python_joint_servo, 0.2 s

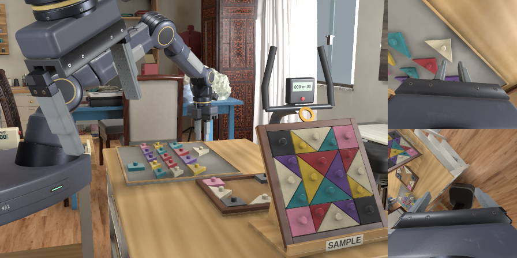R joints 6 43 9 42 -3 96 -3, 603 -236 1125, 0 39 -92, 4 -92 -39, 110. L joints 48 42 -43 68 27 60 -8, 224 718 878, 0 0 -100, 98 -18 0, 28. Torso joints 531. Base. Camera 919 -591 1197, -48 86 -19, 87 49 -1
right.servo_j([0.111, 0.754, 0.151, 0.725, -0.053, 1.668, -0.047])
right.gripper.move(0.110)
left.servo_j([0.837, 0.741, -0.759, 1.179, 0.475, 1.046, -0.142])
left.gripper.move(0.028)
torso.move(0.531)
base.move(0.000, 0.000, 0.000)

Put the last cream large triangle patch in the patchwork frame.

right.servo_j([0.111, 0.754, 0.150, 0.724, -0.054, 1.669, -0.047])
left.servo_j([0.943, 0.806, -0.731, 1.056, 0.505, 1.093, -0.164])
